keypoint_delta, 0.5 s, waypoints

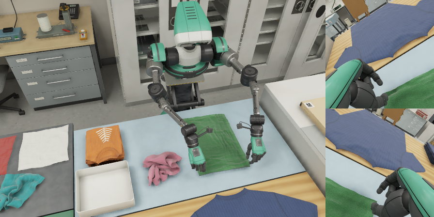R 199 1217 762, 20 98 -3, 18 -7 -98, 10, tips 15 29 124, 16 65 125, 6 44 74, -10 40 66, -21 39 59. L 457 1216 809, -17 98 -10, -18 7 98, 9, tips 15 -30 123, 16 -64 124, 6 -43 73, -10 -40 65, -21 -39 59. Base. Camera 2077, 0 71 70, 100 1 0

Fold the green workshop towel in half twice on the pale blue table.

R507527494495501511490504501t500499500i500501500m500500500r500500500l500500500 L491528490506500502506503519t501488497i502511497m500500498r500499497l500500498 B500500500
